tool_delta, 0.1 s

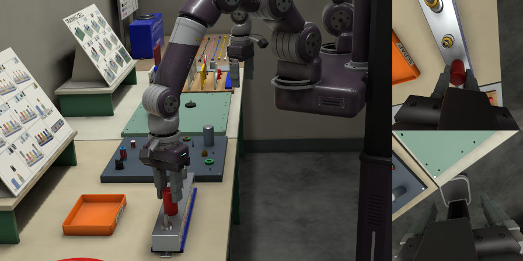R 127 492 1787, 0 100 0, 51 0 86, 94. L -93 570 1124, 1 100 0, 83 0 -56, 31. Base. Camera 648, -2 35 94, 100 6 0

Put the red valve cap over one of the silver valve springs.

R500500500500500500500 L500500500500501502469 B500500500
